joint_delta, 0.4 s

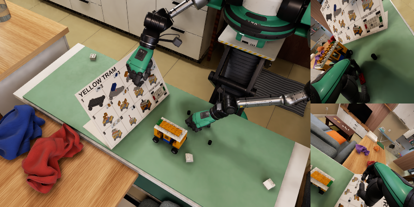R joints 56 35 -28 96 38 -95 27, 581 -240 320, -1 -1 -100, 100 -2 -1, 0, tips 18 36 106, 19 58 108, 7 43 74, -10 40 66, -22 39 59. L joints 59 28 -91 88 55 -36 9, 447 -34 8, 0 -1 -100, -52 85 -1, 24, tips 16 -19 106, 17 -74 107, 6 -43 74, -10 -40 66, -21 -39 60. Torso joints 339. Base. Camera 1111 146 1017, -53 -33 -78, -53 85 0

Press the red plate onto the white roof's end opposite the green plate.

R500500500500500500500501t500500500i500500500m500501499r500500500l500500500 L499499499498500501499492t501495500i501507500m500500500r500500500l501500500 B500500500
